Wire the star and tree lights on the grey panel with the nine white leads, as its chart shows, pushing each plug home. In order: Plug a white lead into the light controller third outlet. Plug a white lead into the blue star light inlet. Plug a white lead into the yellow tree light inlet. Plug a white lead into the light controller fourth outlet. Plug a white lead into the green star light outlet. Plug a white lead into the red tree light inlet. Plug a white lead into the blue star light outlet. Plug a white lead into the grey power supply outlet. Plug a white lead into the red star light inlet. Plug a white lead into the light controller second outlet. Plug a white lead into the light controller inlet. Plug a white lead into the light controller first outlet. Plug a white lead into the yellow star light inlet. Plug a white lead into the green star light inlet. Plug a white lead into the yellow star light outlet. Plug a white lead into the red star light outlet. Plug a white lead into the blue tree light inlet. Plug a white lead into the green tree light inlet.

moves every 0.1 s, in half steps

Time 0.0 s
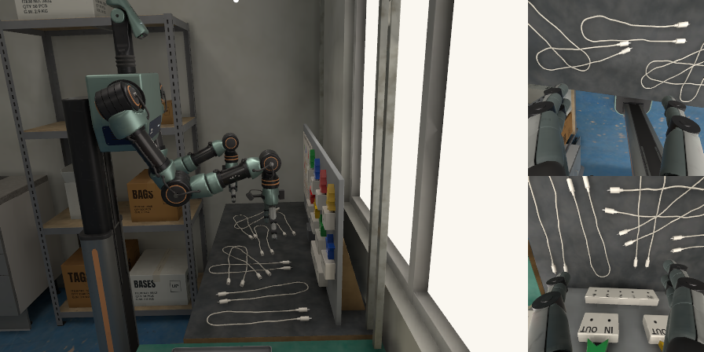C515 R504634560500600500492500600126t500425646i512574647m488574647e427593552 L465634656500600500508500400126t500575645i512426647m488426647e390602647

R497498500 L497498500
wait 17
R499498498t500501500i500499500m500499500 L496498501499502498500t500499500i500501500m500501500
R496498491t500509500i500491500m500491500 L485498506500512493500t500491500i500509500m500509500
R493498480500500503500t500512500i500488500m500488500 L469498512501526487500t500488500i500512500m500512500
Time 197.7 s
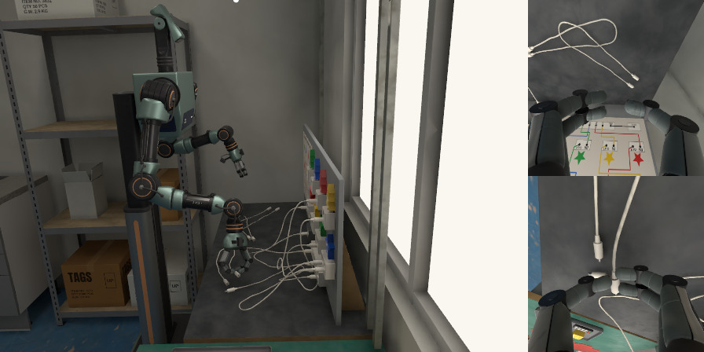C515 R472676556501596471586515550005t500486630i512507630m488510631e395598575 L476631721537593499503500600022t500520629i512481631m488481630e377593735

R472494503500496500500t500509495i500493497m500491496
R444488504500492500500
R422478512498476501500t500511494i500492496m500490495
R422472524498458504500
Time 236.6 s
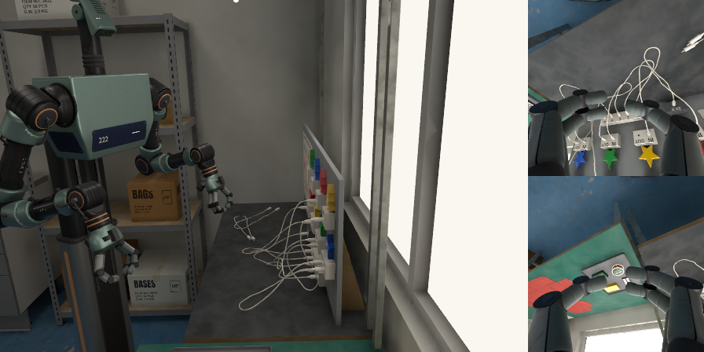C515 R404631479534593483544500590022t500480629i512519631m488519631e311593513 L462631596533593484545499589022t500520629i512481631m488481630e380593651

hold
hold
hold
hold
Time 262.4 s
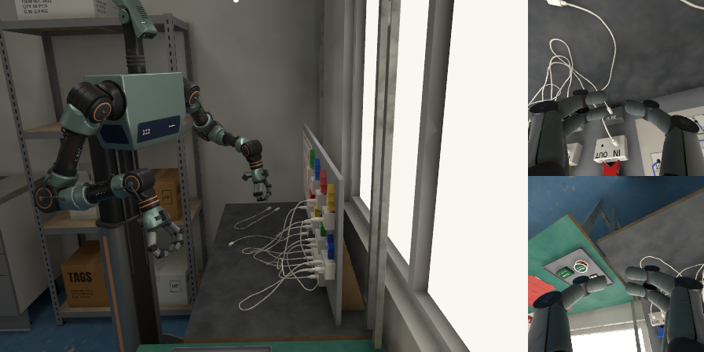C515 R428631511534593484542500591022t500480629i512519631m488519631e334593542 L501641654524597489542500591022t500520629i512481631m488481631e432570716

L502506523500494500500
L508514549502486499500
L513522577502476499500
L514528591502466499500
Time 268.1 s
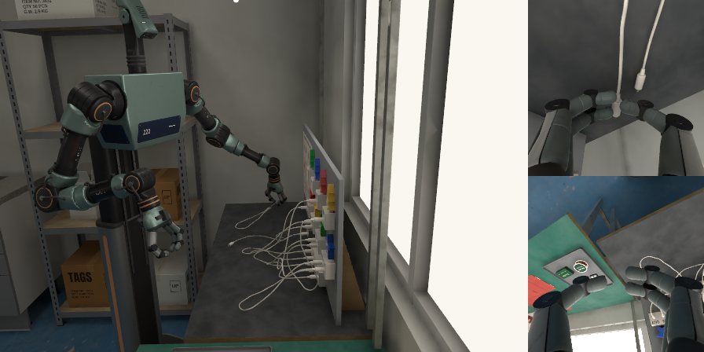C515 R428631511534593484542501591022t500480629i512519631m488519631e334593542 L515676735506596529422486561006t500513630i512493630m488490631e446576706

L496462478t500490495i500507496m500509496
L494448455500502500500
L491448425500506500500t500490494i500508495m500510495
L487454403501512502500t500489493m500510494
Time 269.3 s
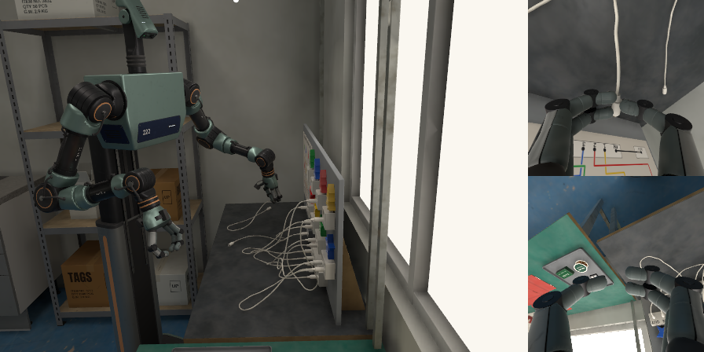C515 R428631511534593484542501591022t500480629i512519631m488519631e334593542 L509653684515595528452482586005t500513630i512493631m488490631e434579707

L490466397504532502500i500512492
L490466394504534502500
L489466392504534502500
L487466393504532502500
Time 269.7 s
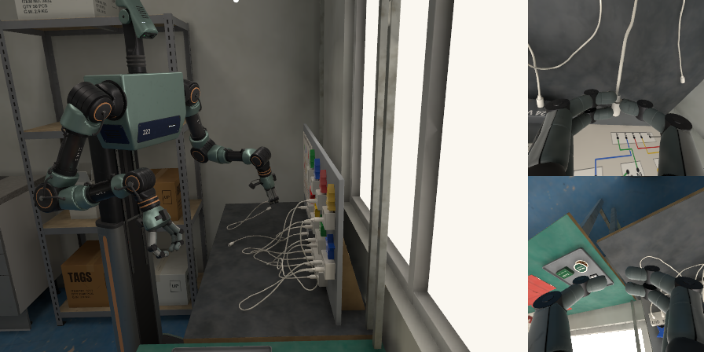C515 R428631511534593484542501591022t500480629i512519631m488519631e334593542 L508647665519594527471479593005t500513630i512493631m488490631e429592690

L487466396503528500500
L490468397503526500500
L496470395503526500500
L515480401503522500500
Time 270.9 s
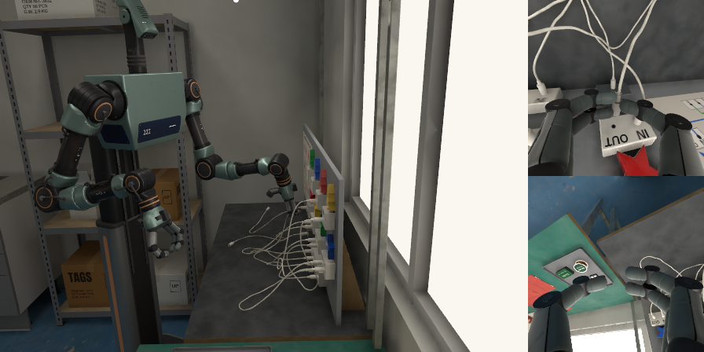C515 R428631511534593484542500591022t500480629i512519631m488519631e334593542 L529646626526594523500476597005t500513630i512493631m488490631e442600646

L496498501t500484488i500512492m500514491
Lt500485489
Li500511492
L506500501
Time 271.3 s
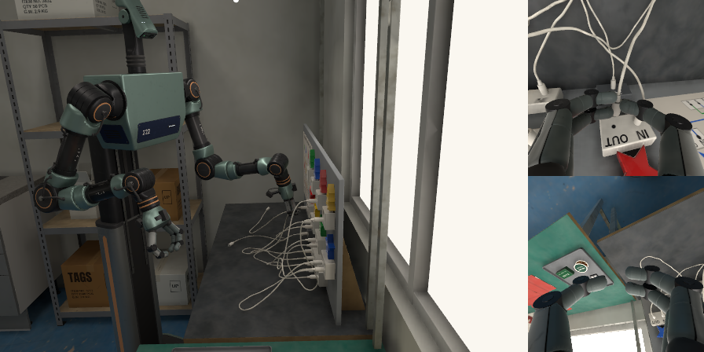C515 R428631511534593484542500591022t500480629i512519631m488519631e334593542 L529646626526594523500476597005t500513631i512493631m488490631e442600646

L516500498499498496500
L525498497
L528496497499498496500
L523496501
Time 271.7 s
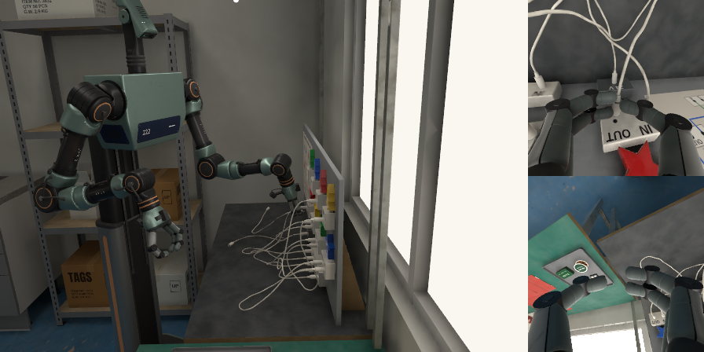C515 R428631511534593484542500591022t500480629i512519631m488519631e334593542 L533647626528593523499476597005t500513631i512493631m488490631e445599645

L517498503
L513498501
L510498500
L510496500
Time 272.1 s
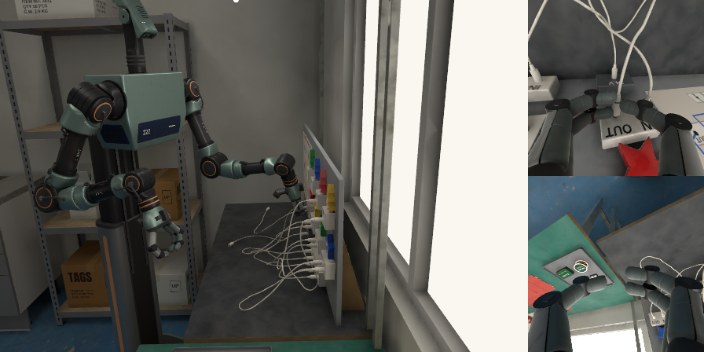C515 R428631511534593484542500591022t500480629i512519631m488519631e334593542 L536647626528593523498476597005t500513631i512493631m488490631e448598645

L514496499t500484488i500512492
L519496499t500482487i500513491m500515490
L522496499t500480485i500515490m500517489
L522494499t500480484i500516489m500518488
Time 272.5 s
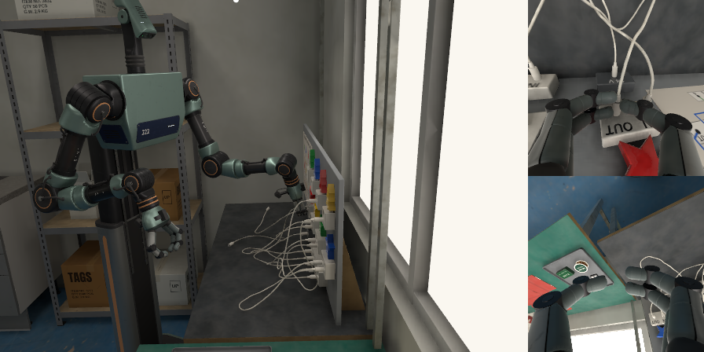C515 R428631511534593484542500591022t500480629i512519631m488519631e334593542 L538647626528593523498476597005t500513631i512493630m488490631e450597645

L522494499
hold
Lm500517489
hold
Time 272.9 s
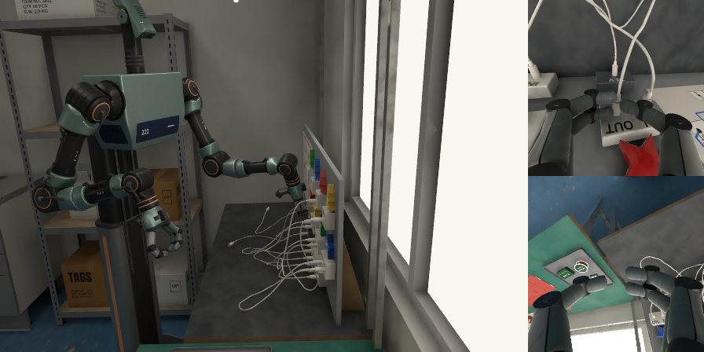C515 R428631511534593484542500591022t500480629i512519631m488519631e334593542 L538647626527593523498476597005t500513631i512493631m488490631e451596644

L519494499
hold
L513494501
L503496500
L496498501
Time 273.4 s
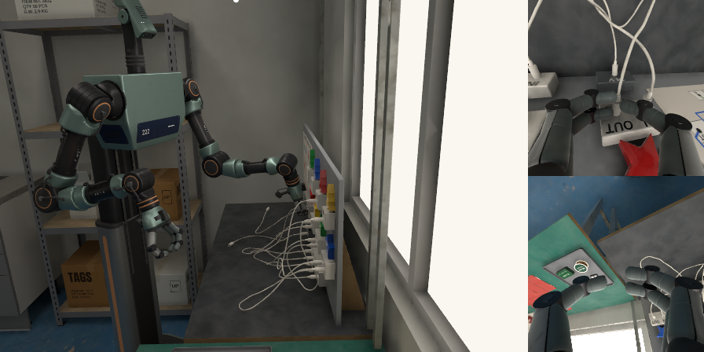C515 R428631511534593484542500591022t500480629i512519631m488519631e334593542 L538647626528593523498476597005t500513631i512493631m488490631e450597645

L493500500
L493500500
hold
hold
L494498499
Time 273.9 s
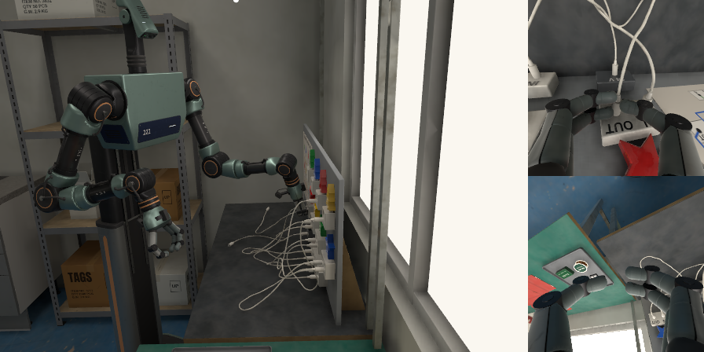C515 R428631511534593484542500591022t500480629i512519631m488519631e334593542 L538647626529593523498476597005t500513631i512493631m488490631e449597645

L497498500t500484488i500512492m500513492
Lt500494497i500504498m500505498
L497498500t500501500i500499500m500499500
Lt500502500i500498500m500498500
Lt500504500i500496500m500496500
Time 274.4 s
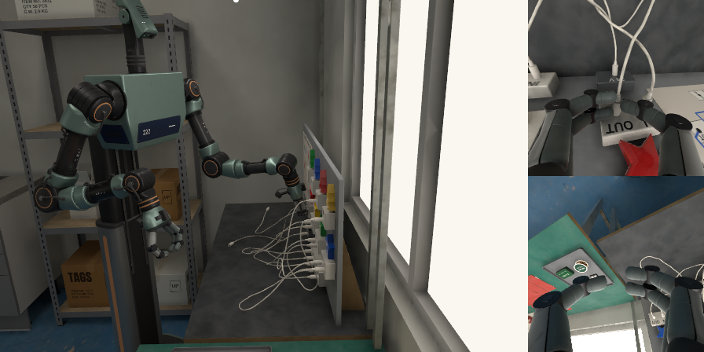C515 R428631511534593484542500591022t500480629i512519631m488519631e334593542 L538646626528593523498476597007t500514631i512492631m488490631e449597645

Lt500505500i500495500m500495500
Lt500508499i500490500m500492500
Lt500504499m500494500
hold
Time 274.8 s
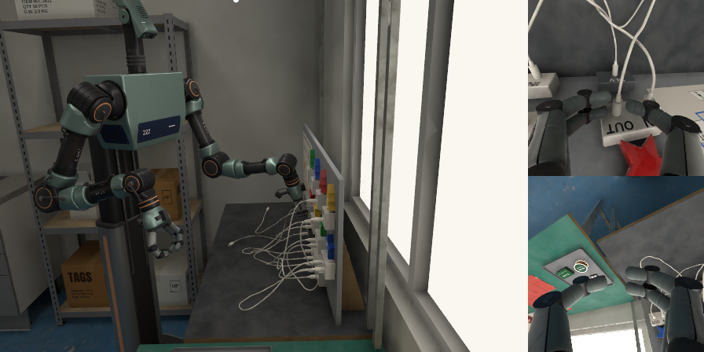C515 R428631511534593484542500591022t500480629i512519631m488519631e334593542 L538647626528593523498476597021t500521630i512484631m488482631e449597645

Lt500499500i500497500
Lt500499500
hold
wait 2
L479480498500496500500
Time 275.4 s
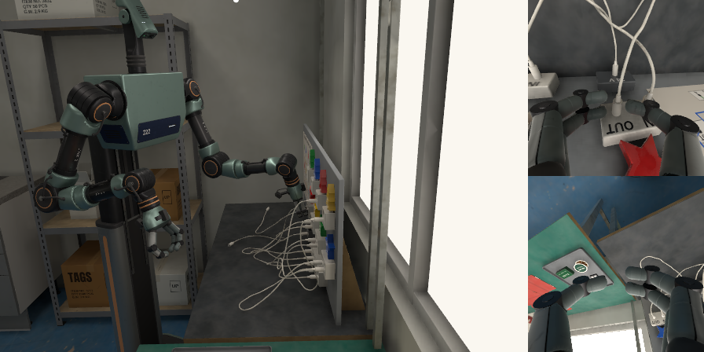C515 R428631511534593484542500591022t500480629i512519631m488519631e334593542 L538647626528593523498476597022t500520630i512481631m488481631e449597645

L455464496498490501500
L426460497497486500500
L407468508497480500500
L405484539496476501500
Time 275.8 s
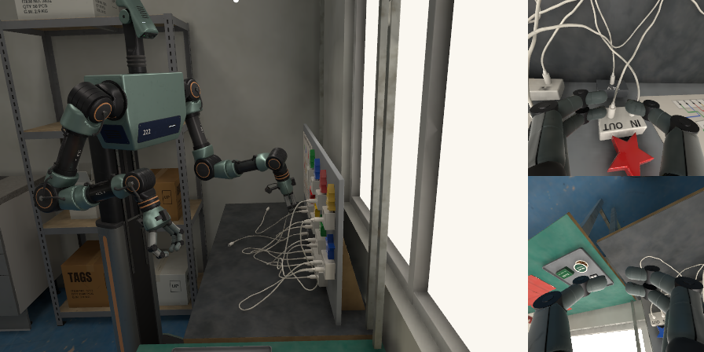C515 R428631511534593484542500591022t500480629i512519631m488519631e334593542 L525640626526593524489478597022t500520630i512481631m488481631e439600645

L421498572496472501500
L444512597496470501500
L461518610494468499500
L470520613494468499500
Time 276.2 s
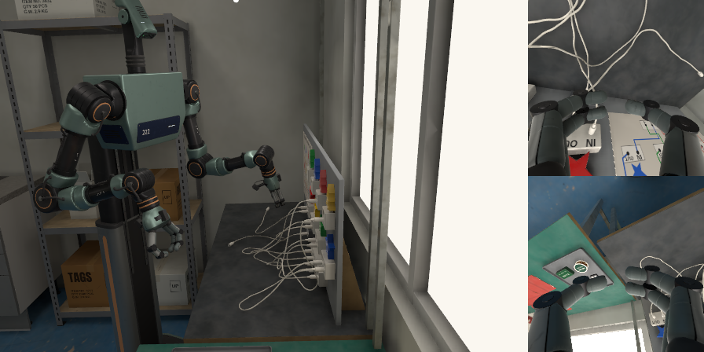C515 R428631511534593484542500591022t500480629i512519631m488519631e334593542 L512641643521594526469482593022t500520630i512481631m488481631e431601665

L470520613494466499500
L469522614493464497500
L469520611493462497500
L469520608493462497500
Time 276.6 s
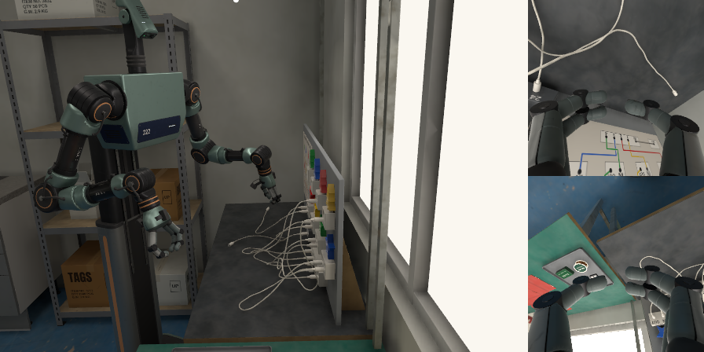C515 R428631511534593484542500591022t500480629i512519631m488519631e334593542 L506646666517595526447486584022t500520630i512481631m488481631e431589694

L470520613493462497500
L473522613493462497500
L477524612495462496500
L483526613494464495500
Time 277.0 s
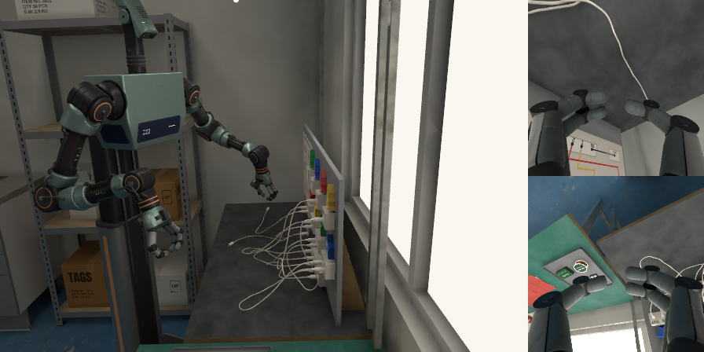C515 R428631511534593484542500591022t500480629i512519631m488519631e334593542 L501651689512596526427491567022t500520630i512481631m488481631e434567717

L489528611494464495500
L495530610496466495500
L499534609496468495500
L504536608496470495500
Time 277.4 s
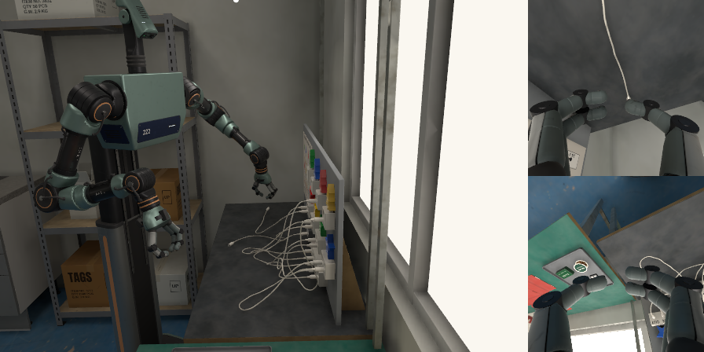C515 R428631511534593484542500591022t500480629i512519631m488519631e334593542 L500658711509596525412495548022t500520630i512481631m488481631e439552724

L508538610498472494500
L508544603499476496500
L506550594499478496500
L502554565499484496500
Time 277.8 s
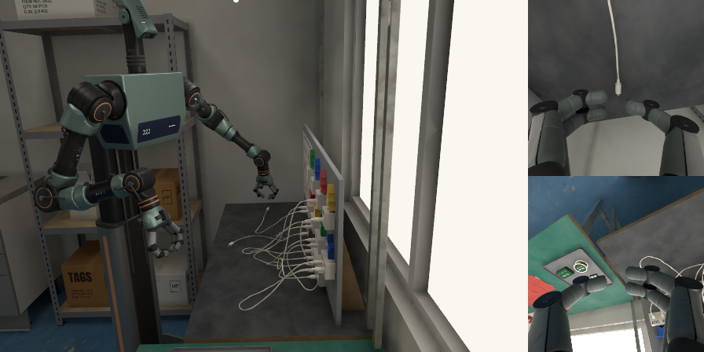C515 R428631511534593484542500591022t500480629i512519631m488519631e334593542 L502666731507597525406498533022t500520630i512481631m488481631e438559721

L500552534500490497500
L500534510
hold
hold
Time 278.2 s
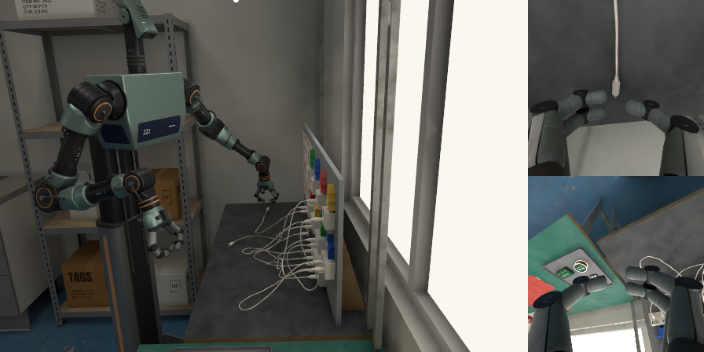C515 R428631511534593484542501591022t500480629i512519631m488519631e334593542 L503675738507597525404500527022t500520630i512481631m488481631e437568716

L496496498500500500500
hold
L499498498
hold
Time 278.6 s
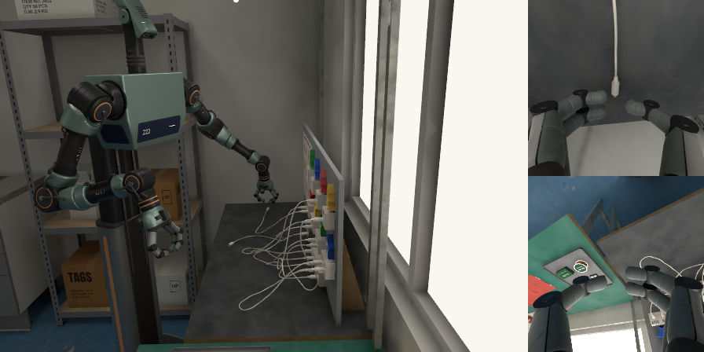C515 R428631511534593484542501591022t500480629i512519631m488519631e334593542 L502674738507597525404500527022t500520630i512481631m488481631e437568716

L499502498
L500518497
L500538497
L502546496
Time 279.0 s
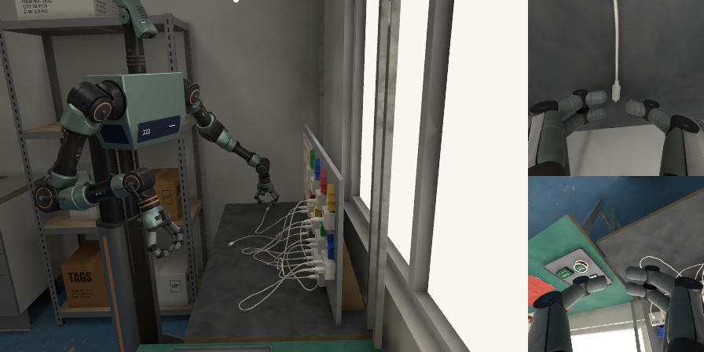C515 R428631511534593484542501591022t500480629i512519631m488519631e334593542 L503679738507597525404500527022t500520630i512481631m488481631e438572712

L500544497
L500530497
L499518498
L499506498
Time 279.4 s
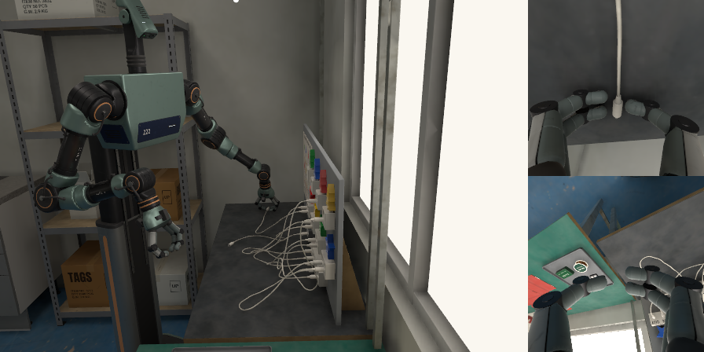C515 R428631511534593484542501591022t500480629i512519631m488519631e334593542 L503686737507597525404500527022t500520630i512482630m488481631e441578706

hold
hold
Lt500495500i500503502m500505500
Li500504501m500506499
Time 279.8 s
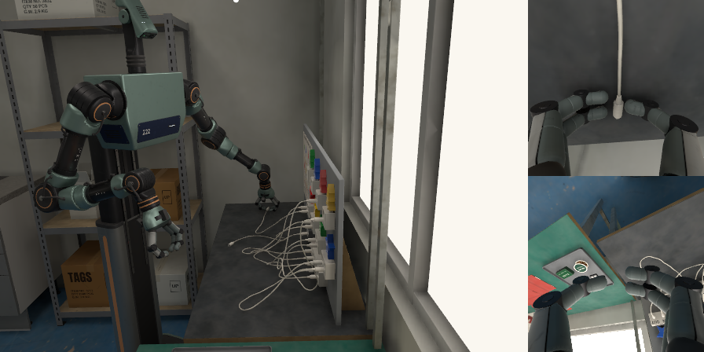C515 R428631511534593484542500591022t500480629i512519631m488519631e334593542 L503686737507597525404500527018t500518630i512483629m488483631e441578706

Lt500495499
L494502499t500496500i500504501m500506500
Lt500497500i500504501m500505500
Lt500497500m500505500
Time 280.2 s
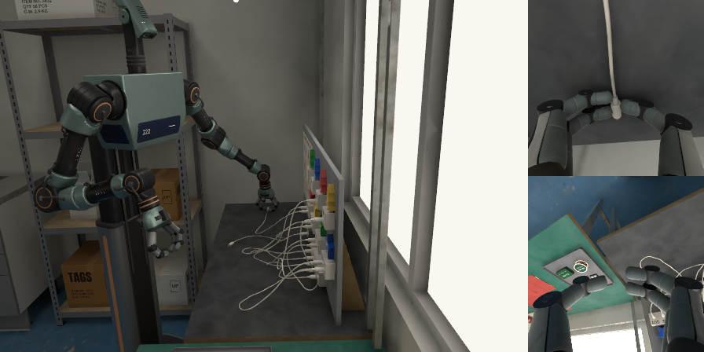C515 R428631511534593484542500591022t500480629i512519631m488519631e334593542 L503686737507597525404500527008t500514630i512488629m488489631e441578706

Lt500501500i500503502m500501500
Li500503502
Lt500496497i500501500m500504498
Lt500488492i500506496m500510494
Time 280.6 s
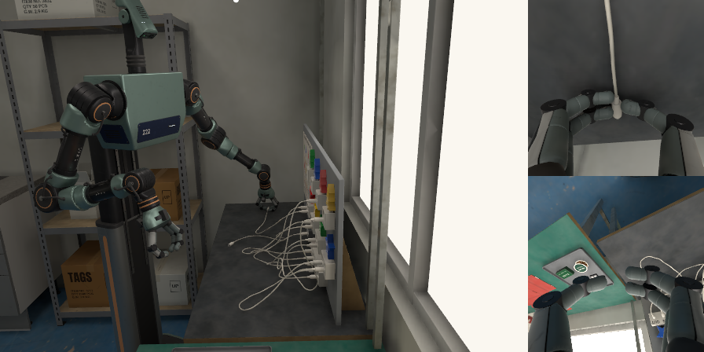C515 R428631511534593484542500591022t500480629i512519631m488519631e334593542 L503686737507597525404500527007t500514629i512490630m488490631e441578706

Lt500481488i500511493m500515491
Lt500480486i500514492m500517489
hold
L498492501i500513493m500518489
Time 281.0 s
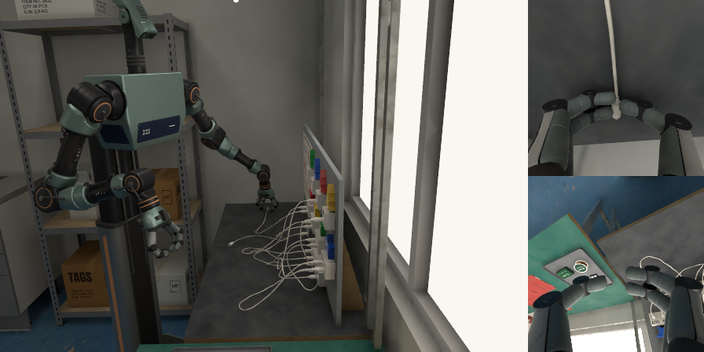C515 R428631511534593484542500591022t500480629i512519631m488519631e334593542 L503686737507597525404500527005t500512629i512492628m488489631e441578706

L498484501t500480486m500519489
L498470501t500481487m500518490
L497462500t500484489i500510495m500515492
L497458500t500485490i500509495
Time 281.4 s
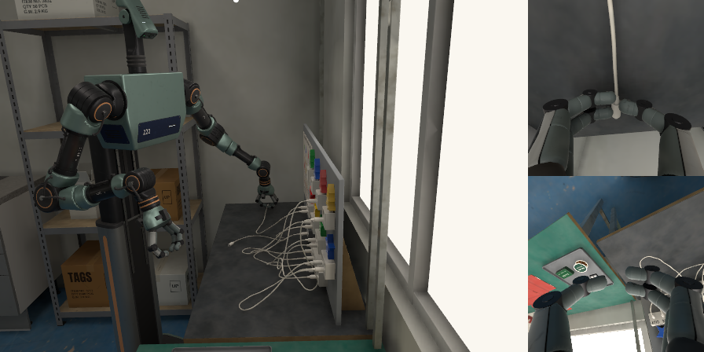C515 R428631511534593484542501591022t500480629i512519631m488519631e334593542 L503680737507597525404500527005t500512630i512492629m488489631e439574710

L497460500
L499472498
hold
hold
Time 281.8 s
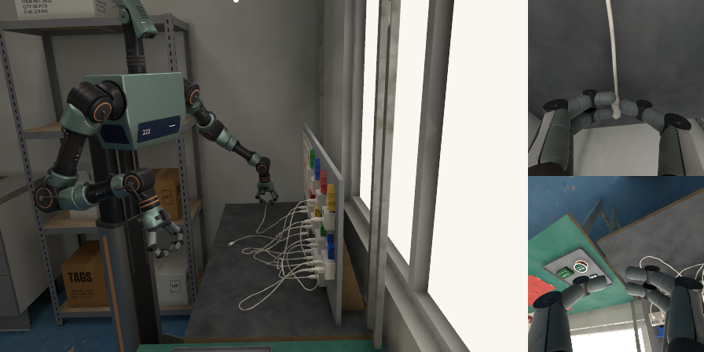C515 R428631511534593484542501591022t500480629i512519631m488519631e334593542 L503676737507597525404500527005t500512630i512492629m488489632e438570714

hold
hold
L499472486500504497500
L503448466499508496500
L507438438499514496500
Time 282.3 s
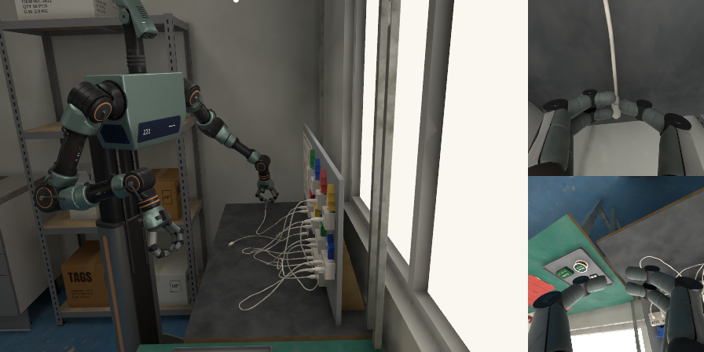C515 R428631511534593484542501591022t500480629i512519631m488519631e334593542 L504671734509596525404501529005t500512630i512492629m488489632e437564718

L510442414499518496500t500483487i500511493m500517490
L509448400498520494500t500481486i500513492m500518489
L511452396495522494500t500479484i500514491m500520488
L511454396495526494500
